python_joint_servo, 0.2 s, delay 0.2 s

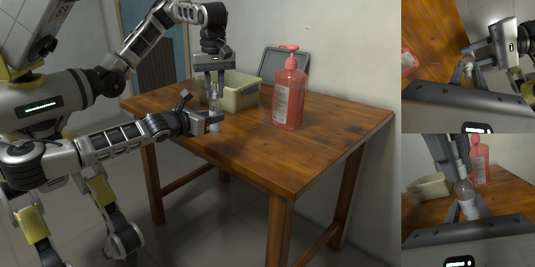R joints 82 -21 -90 63 -65 11 -34, 366 394 116, 0 99 -17, 100 0 1, 35. L joints -4 127 13 100 128 -89 160, 367 394 183, 1 0 -100, -59 -81 0, 22. Torso joints 185. Camera 935 -149 482, -67 57 -48, 67 74 -5
right.servo_j([1.428, -0.371, -1.573, 1.096, -1.127, 0.188, -0.600])
right.gripper.move(0.035)
left.servo_j([-0.076, 2.225, 0.220, 1.741, 2.232, -1.559, 2.784])
left.gripper.move(0.022)
torso.move(0.185)

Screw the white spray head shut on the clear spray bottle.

right.servo_j([1.427, -0.371, -1.572, 1.096, -1.127, 0.188, -0.601])
right.gripper.move(0.000)
left.servo_j([-0.088, 2.194, 0.256, 1.739, 2.207, -1.584, 2.601])
left.gripper.move(0.000)
